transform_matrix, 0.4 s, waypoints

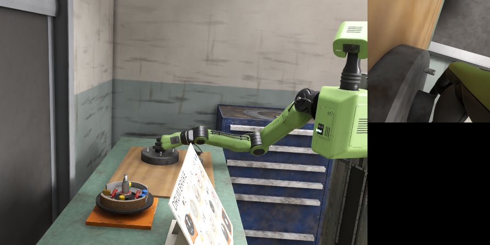R 609 -540 891, 38 -85 -38, 92 40 1, 30, tips 12 10 124, 15 65 126, 6 45 63, -10 43 55. Base. Camera 972 1011 1380, -29 -93 -22, -96 28 6
matrix: -0.139 0.916 0.376 0.609 0.350 0.400 -0.847 -0.540 -0.926 0.014 -0.377 0.891; gripper: 0.030; thumb: 0.012 0.010 0.124; index: 0.015 0.065 0.126; middle: 0.006 0.045 0.063; ring: -0.010 0.043 0.055
base: 0.000 0.000 0.000

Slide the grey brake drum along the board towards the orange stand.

matrix: -0.140 0.917 0.374 0.609 0.352 0.400 -0.847 -0.540 -0.926 0.013 -0.378 0.892; gripper: 0.049; thumb: 0.014 -0.002 0.124; index: 0.015 0.087 0.126; middle: 0.006 0.044 0.068; ring: -0.010 0.041 0.060
base: 0.000 0.000 0.001
